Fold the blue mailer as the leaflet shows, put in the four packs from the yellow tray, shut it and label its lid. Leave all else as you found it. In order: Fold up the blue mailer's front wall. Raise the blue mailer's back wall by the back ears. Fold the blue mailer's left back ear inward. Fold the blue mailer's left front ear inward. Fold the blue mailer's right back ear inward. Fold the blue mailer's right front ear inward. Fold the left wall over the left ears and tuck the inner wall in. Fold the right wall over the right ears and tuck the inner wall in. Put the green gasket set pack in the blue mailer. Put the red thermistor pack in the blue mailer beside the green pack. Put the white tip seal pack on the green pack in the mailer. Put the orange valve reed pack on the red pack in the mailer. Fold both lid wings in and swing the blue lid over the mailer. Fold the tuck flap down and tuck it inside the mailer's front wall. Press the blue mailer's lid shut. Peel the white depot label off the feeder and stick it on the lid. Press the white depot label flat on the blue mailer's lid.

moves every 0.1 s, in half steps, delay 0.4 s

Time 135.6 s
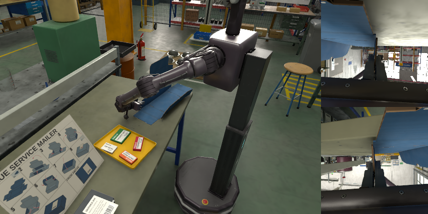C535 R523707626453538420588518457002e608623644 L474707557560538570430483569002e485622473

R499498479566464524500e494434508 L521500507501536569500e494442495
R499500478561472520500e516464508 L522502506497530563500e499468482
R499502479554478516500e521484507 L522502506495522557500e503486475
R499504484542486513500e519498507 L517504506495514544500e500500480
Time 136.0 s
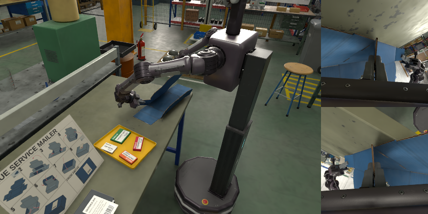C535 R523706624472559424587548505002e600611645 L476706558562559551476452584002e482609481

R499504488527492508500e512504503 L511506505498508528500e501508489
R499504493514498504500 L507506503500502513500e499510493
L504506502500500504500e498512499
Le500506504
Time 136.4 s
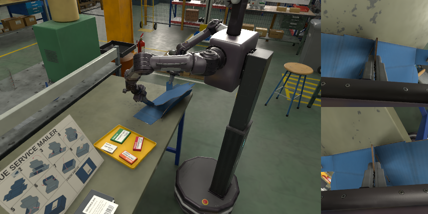C535 R523705619477586455571547553002e602600646 L481705559534586537527454584002e481599476

hold
hold
hold
R497504501494504499500 L499506502500494491500
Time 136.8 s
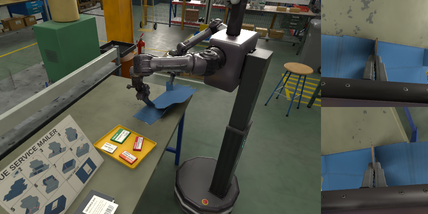C535 R523705618476589462568543560002e603599647 L481705559527590535534457584002e482600474

R496504505482510496500 L496506500501490478500
R495506511463518489500 L489508499502482461500
R494508517448528485500 L485510500502474444500
R494510517438538478500 L483512499498462433500
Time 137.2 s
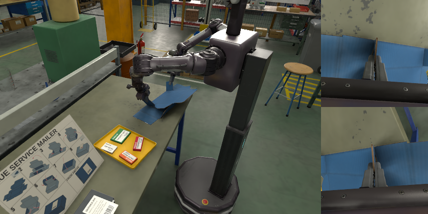C535 R523705619476589460568544558002e603600647 L481705559529589536532456584002e482601475

R494514517431548472500 L483516499495452425500
R496514514434556467500 L487516499491444425500
R499514506438560462500 L495516497485440429500
R501508503445562457500 L501508498476440434500
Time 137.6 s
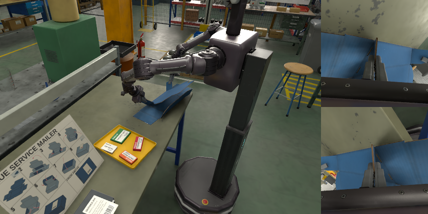C535 R523706623476570433582552525002e601609646 L477706559555570545497448585002e482609478

R501496498451560453500 L504498500469442439500
R500492496461556451500 L505492503467446447500
R499494493469550453500 L506494505466450455500
R497500492476540460500 L508500506469460463500
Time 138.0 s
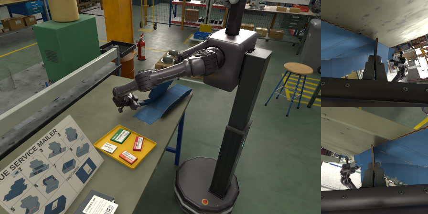C535 R522708626457541420590526466002e606626643 L474707558562541567438474574002e486625475

R495506491484530468526 L508506506475470473526
R496506494490518478500 L506508505482482483500
L506504505491492491500
hold
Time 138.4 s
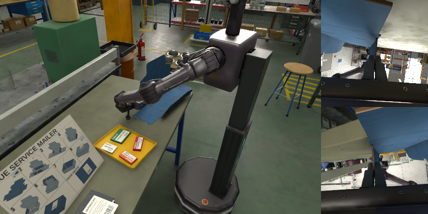C535 R523707627441538429573486433002e620633642 L473706557548539578413514547002e492632462

R501500498
hold
hold
hold
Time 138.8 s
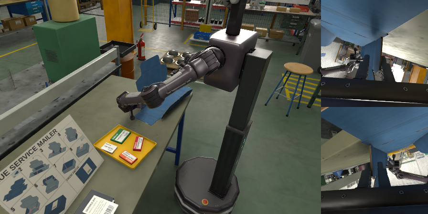C535 R522707626440541432566477428027e623635641 L474708558545541579411524538028e494633460

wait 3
L503500499
hold
hold
R504496500
R516490512 L503498497498502504500
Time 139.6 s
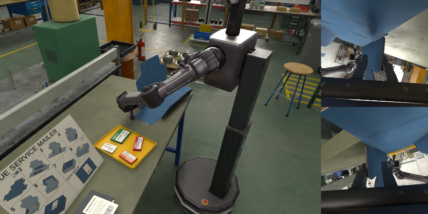C535 R522708626440541432566477428028e623635641 L474708558545541579411524538028e493633460

R529482527501500498507 L502500496497504507503
R545478536509498495500 L503500495496506514500
R558482536519492491531 L503500493493508519506
R559498514538484480500 L502500492491510520500
R556518493556478471540 L502500492491510520500
